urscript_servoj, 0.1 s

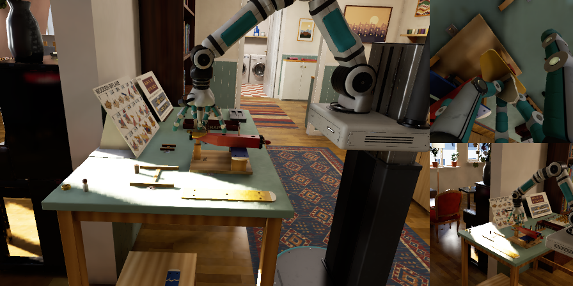R joints -3 28 103 -12 50 102, 593 -15 145, 1 -16 -99, -2 -99 16, 4, tips 0 -7 145, 89 -29 145, 6 10 147, -7 10 147, -89 -29 145. Torso joints 709. Base. Camera 567 1034 455, -3 -94 -34, -100 2 4
servoj([-0.0450, 0.4843, 1.8019, -0.2110, 0.8655, 1.7726])
rq_move(248)
set_thumb([0.000, -0.007, 0.145])
set_index([0.089, -0.029, 0.145])
set_middle([0.006, 0.010, 0.147])
set_ring([-0.007, 0.010, 0.147])
set_little([-0.089, -0.029, 0.145])
set_torso([0.709])
set_base([0.000, 0.000, 0.0000])

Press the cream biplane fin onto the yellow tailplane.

servoj([-0.0450, 0.4866, 1.7997, -0.2113, 0.8657, 1.7722])
rq_move(255)
set_thumb([0.000, 0.005, 0.138])
set_index([0.090, -0.029, 0.145])
set_middle([-0.002, -0.003, 0.139])
set_ring([0.001, -0.002, 0.139])
set_base([0.000, 0.000, 0.0001])
